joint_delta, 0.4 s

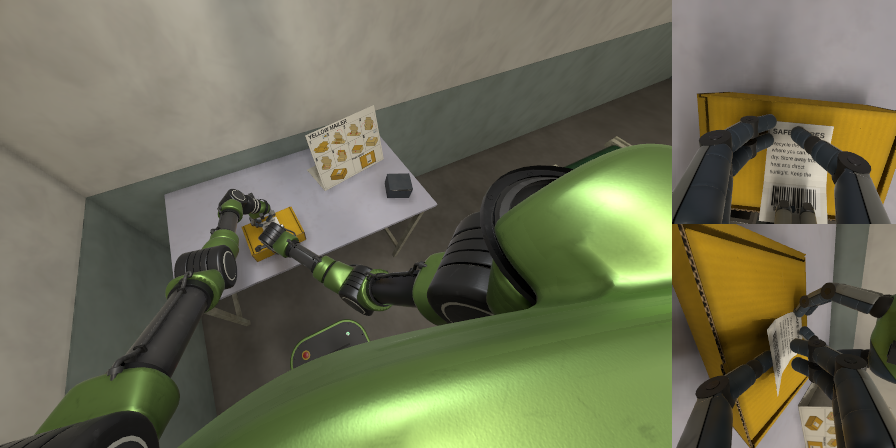R joints -31 15 71 -6 -75 29, 614 30 113, 79 5 -62, 61 3 79, 15, tips 0 -17 144, 12 15 146, -12 15 146. L joints -11 43 26 41 -59 82, 697 53 98, 14 5 -99, 6 -100 -5, 16, tips 0 16 144, 12 -17 146, -12 -18 146. Torso joints 763. Base. Camera 91 -27 972, 45 -21 -87, -42 -91 0

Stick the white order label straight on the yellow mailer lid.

R483441584497474515523t500485500i500508500m500508500 L500499489502510492505t500507503i500500500m500502501 B500500500
